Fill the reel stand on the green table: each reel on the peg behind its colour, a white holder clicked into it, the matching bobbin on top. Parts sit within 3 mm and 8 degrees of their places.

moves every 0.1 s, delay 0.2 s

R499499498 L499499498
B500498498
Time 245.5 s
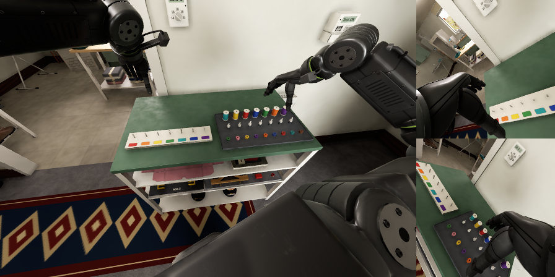C550 R558572350500600500455500589081t513490603i518589604m503590605r489590602l476588586e617560281 L451559354500600500545500411080t513510603i518411604m503410605r489410602l476412586e422511267 E473549

B501492494
R501499499 B502484488
L503500500 B503475482
B504467476
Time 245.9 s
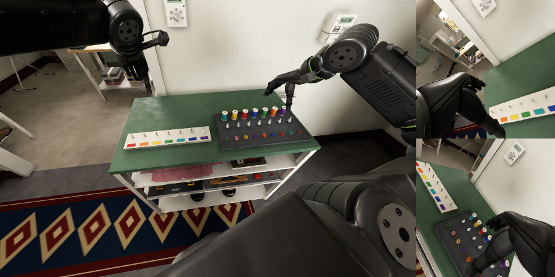C549 R558572350500600500455500589081t513490603i518589604m503590605r489590602l476588586e617560282 L451559354500600500545500411080t513510603i518411604m503410605r489410602l476412586e423511267 E473549

B504460471
B504454466
B505448462
B505444458
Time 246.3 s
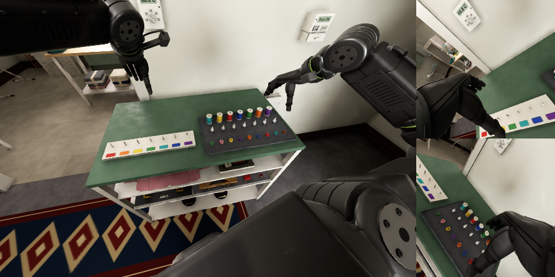C550 R558572350500600500455500589081t513490603i518589604m503590605r489590602l476588586e614560281 L451559354500600500545500411080t513510603i518411604m503410605r489410602l476412586e420511265 E473549

B505440455
B505438454
B506437454
B506437454
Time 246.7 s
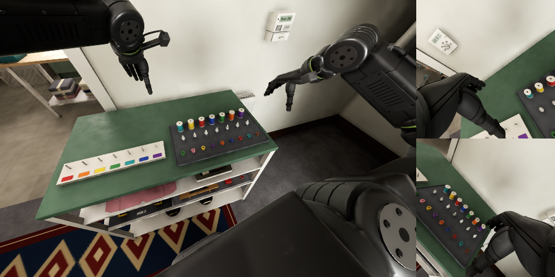C550 R558572350500600500455500589081t513490603i518589604m503590605r489590602l476588586e613560281 L451559354500600500545500411080t513510603i518411604m503410605r489410602l476412586e419511264 E473549

B506438454
B505441456
B505445459
B505450463
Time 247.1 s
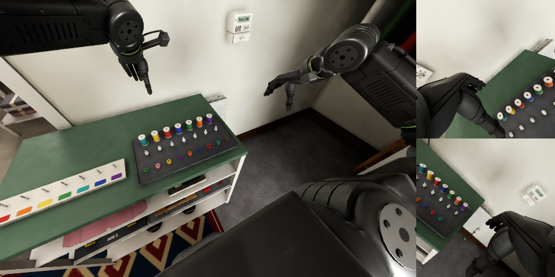C550 R558572349500600500455500589081t513490603i518589604m503590605r489590602l476588586e613560281 L451559354500600500545500411080t513510603i518411604m503410605r489410602l476412586e419511263 E473549

B504455467
B504462472
B503469477
B503477483
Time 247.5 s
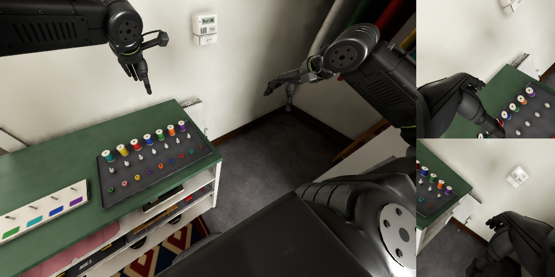C550 R558572349500600500455500589081t513490603i518589604m503590605r489590602l476588586e614560281 L451559354500600500545500411080t513510603i518411604m503410605r489410602l476412586e419511264 E473549

B502486489
B501494495
hold
hold
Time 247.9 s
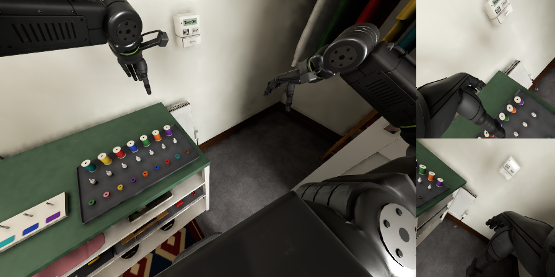C550 R557572349500600500455500589081t513490603i518589604m503590605r489590602l476588586e615560281 L450559353500600500545500411080t513510603i518411604m503410605r489410602l476412586e420511265 E473549

hold
hold
hold
hold
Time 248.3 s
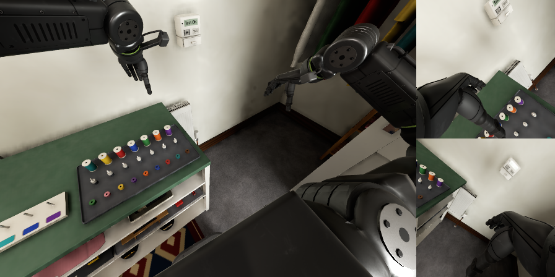C550 R558572350500600500455500589081t513490603i518589604m503590605r489590602l476588586e617560281 L451559354500600500545500411080t513510603i518411604m503410605r489410602l476412586e422511267 E473549

hold
hold
E507500
E528498
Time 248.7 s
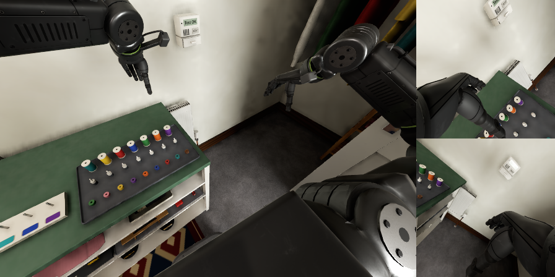C550 R558572350500600500455500589081t513490603i518589604m503590605r489590602l476588586e617560281 L451559354500600500545500411080t513510603i518411604m503410605r489410602l476412586e422511267 E473549

E560497
E595495
E625493
E644492
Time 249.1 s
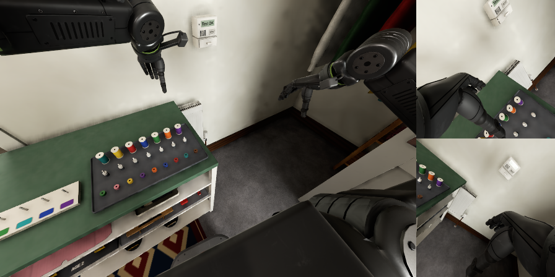C549 R568572344500600500463500593081t513490603i518589604m503590605r489590602l476588586e621560270 L462559358500600500537500407080t513510603i518411604m503410605r489410602l476412586e426511273 E478549

E651491
E645492
E626493
E596495
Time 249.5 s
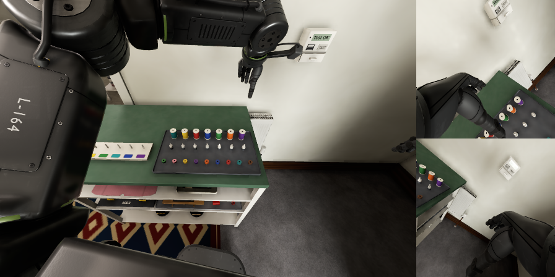C547 R618573291500600500517500599081t513490603i518589604m503590605r489590602l476588586e624561201 L534560358500600500483500402080t513510603i518411604m503410605r489410602l476412586e459512305 E510547

E558497
hold
hold
hold
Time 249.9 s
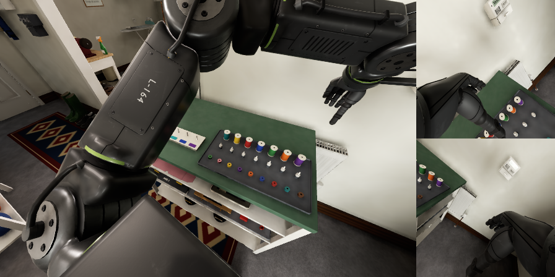C546 R632573230500600500560500580081t513490603i518589604m503590605r489590602l476588586e597562147 L589560327500600500440500420080t513510603i518411604m503410605r489410602l476412586e498512315 E537546

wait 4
Lr500501500
Li501500500m501500500r500517501l501507503
Li502500500r501544489l503531505
Lm502500500r502554464l506551489
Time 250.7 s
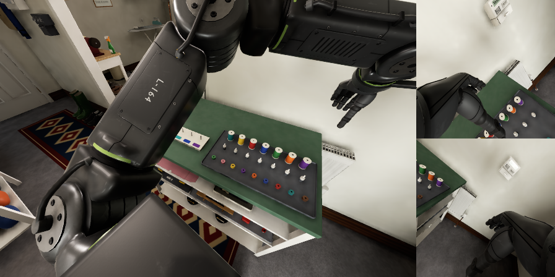C546 R632573227500600500562500579081t513490603i518589604m503590605r489590602l476588586e595562145 L591560326500600500438500421080t513510603i518411604m503410605r489411602l476412586e499512315 E538546

Lr502538456l505547465
Ll504524460
Ll501504474
Ll500500493
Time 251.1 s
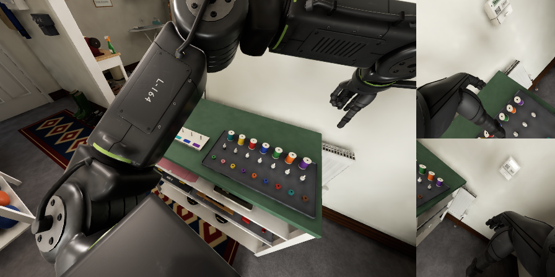C546 R632573227500600500562500579081t513490603i518589604m503590605r489590602l476588586e595562145 L591560326500600500438500421080t513510603i520411604m505410605r491467565l483467567e499512315 E538546

L498501500t500498501i500505501m500503500r500499496l500500498
L495506504t500492501i500511501m500508500r500499497
L490514510t500489501i500514501m500512500
L484524518t500488501i500512500m500512500l500500499
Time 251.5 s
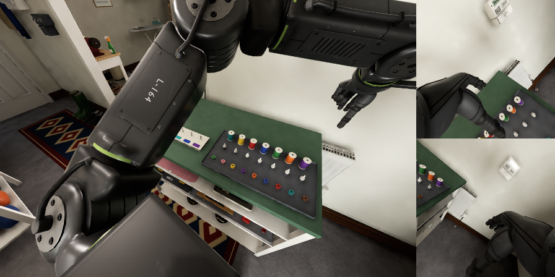C546 R632573227500600500562500579081t513490603i518589604m503590605r489590602l476588586e595562145 L591561326500600500438500421080t513510604i520414605m505412605r492466557l482468551e499512315 E538546

L479533524t500488500i500504500m500512500
L475541529t500495500i500504500m500505500
L473545531t500496500m500504500e481515522
L472546532t500496500i500503500m500502500e481516521
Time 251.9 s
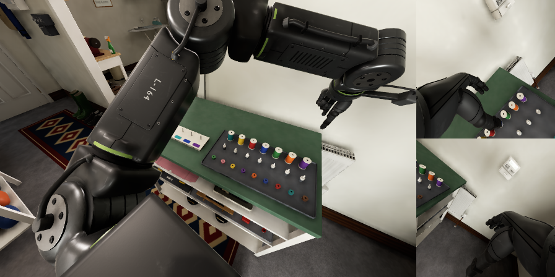C546 R632573227500600500562500579081t513490603i518589604m503590605r489590602l476588586e595562145 L586569332500600500438500421056t513495605i520427605m505427605r492466556l482467550e496515319 E538546

L472546533t500486499i500507500m500507499r500500498l500499498e482517519
L472546533t500498500i500501500m500502500r500500499l501500500e482520519
L472547533t500502500m500499500r500500501e483524520
L472547533r500500501l500500501e480532523
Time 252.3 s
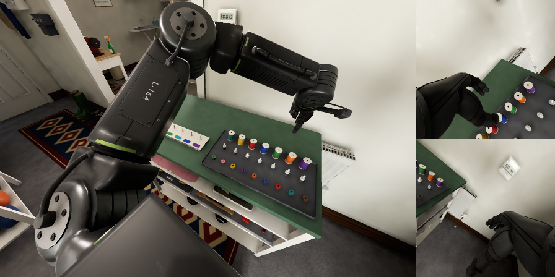C546 R632573227500600500562500579081t513490603i518589604m503590605r489590602l476588586e595562145 L577585343500600500438500421042t513487604i520432606m505432605r492466555l482467549e489520327 E538546

L471547533e479536523
L472547533e477542522
L472546533
L474544531
